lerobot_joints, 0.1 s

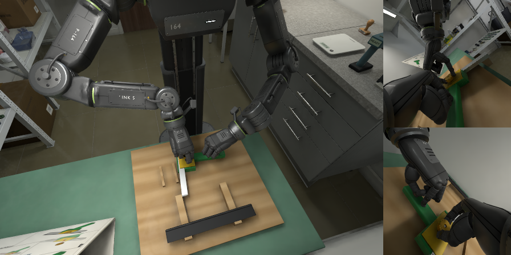R joints 51 47 -89 122 16 -71 79, 427 -115 50, 0 0 -100, 99 14 0, 20, tips 14 22 104, 14 55 105, 5 54 104, -8 36 47, -18 36 43. L joints 27 24 -53 93 75 -46 -49, 434 -47 40, 6 -36 -93, -13 92 -36, 0, tips 18 -37 68, 15 -40 104, 5 -36 62, -9 -34 56, -19 -33 51. Torso joints 822. Base. Camera 745 -173 613, -60 15 -79, 26 96 -2
{"right_j1.pos": 51.4, "right_j2.pos": 47.1, "right_j3.pos": -89.4, "right_j4.pos": 122.1, "right_j5.pos": 15.9, "right_j6.pos": -70.9, "right_j7.pos": 79.1, "right_grip.pos": 25, "right_thumb_x.pos": 14.1, "right_thumb_y.pos": 22.0, "right_thumb_z.pos": 104.4, "right_index_x.pos": 14.3, "right_index_y.pos": 55.0, "right_index_z.pos": 105.4, "right_middle_x.pos": 5.4, "right_middle_y.pos": 53.8, "right_middle_z.pos": 104.5, "right_ring_x.pos": -8.1, "right_ring_y.pos": 35.9, "right_ring_z.pos": 46.7, "right_little_x.pos": -18.5, "right_little_y.pos": 35.5, "right_little_z.pos": 42.6, "left_j1.pos": 27.1, "left_j2.pos": 24.0, "left_j3.pos": -52.5, "left_j4.pos": 93.5, "left_j5.pos": 75.4, "left_j6.pos": -46.4, "left_j7.pos": -49.2, "left_grip.pos": 0, "left_thumb_x.pos": 18.0, "left_thumb_y.pos": -36.7, "left_thumb_z.pos": 67.5, "left_index_x.pos": 14.6, "left_index_y.pos": -39.6, "left_index_z.pos": 104.3, "left_middle_x.pos": 4.9, "left_middle_y.pos": -36.4, "left_middle_z.pos": 62.4, "left_ring_x.pos": -8.6, "left_ring_y.pos": -34.2, "left_ring_z.pos": 55.6, "left_little_x.pos": -19.0, "left_little_y.pos": -32.6, "left_little_z.pos": 50.5, "t1.pos": 821.8, "forward.pos": 0.0, "left.pos": 0.0, "turn_left.pos": 0.0}

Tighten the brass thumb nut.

{"right_j1.pos": 50.8, "right_j2.pos": 46.3, "right_j3.pos": -88.6, "right_j4.pos": 122.0, "right_j5.pos": 15.4, "right_j6.pos": -73.8, "right_j7.pos": 81.6, "right_grip.pos": 5, "right_thumb_x.pos": 21.1, "right_thumb_y.pos": 59.0, "right_thumb_z.pos": 85.4, "right_index_x.pos": 17.3, "right_index_y.pos": 34.0, "right_index_z.pos": 97.4, "right_middle_x.pos": 4.2, "right_middle_y.pos": 36.5, "right_middle_z.pos": 95.7, "right_ring_x.pos": -8.2, "right_ring_y.pos": 36.1, "right_ring_z.pos": 46.4, "right_little_x.pos": -18.0, "right_little_y.pos": 34.8, "right_little_z.pos": 43.3, "left_j1.pos": 26.9, "left_j2.pos": 23.2, "left_j3.pos": -53.1, "left_j4.pos": 91.6, "left_j5.pos": 74.9, "left_j6.pos": -45.9, "left_j7.pos": -50.1, "left_grip.pos": 0, "left_thumb_x.pos": 18.5, "left_thumb_y.pos": -37.1, "left_thumb_z.pos": 67.4, "left_index_x.pos": 12.6, "left_index_y.pos": -49.6, "left_index_z.pos": 106.3, "left_middle_x.pos": 5.6, "left_middle_y.pos": -36.2, "left_middle_z.pos": 62.0, "left_ring_x.pos": -8.7, "left_ring_y.pos": -34.1, "left_ring_z.pos": 55.8, "left_little_x.pos": -18.2, "left_little_y.pos": -32.6, "left_little_z.pos": 51.1, "t1.pos": 820.9, "forward.pos": 0.1, "left.pos": 0.1, "turn_left.pos": 0.0}
